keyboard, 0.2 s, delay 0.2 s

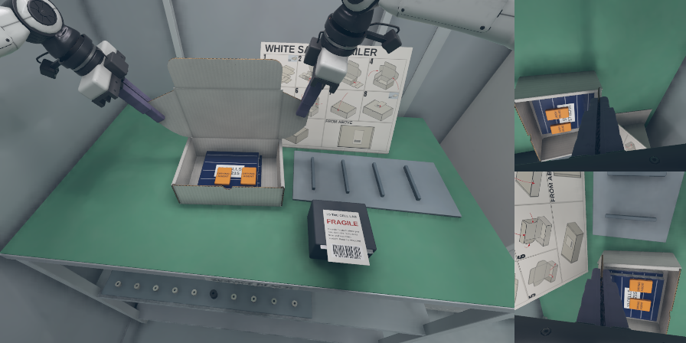R 108 311 478, -19 95 24, -23 20 -95, 2. L -248 336 493, 42 87 25, -17 -20 97, 2. Base. Head 0 48. Camera 1371, 0 74 67, 100 0 0

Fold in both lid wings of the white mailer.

R> a8 f2 s11 e15 j3 x2 L> d9 f3 s14 q15 l3 x2
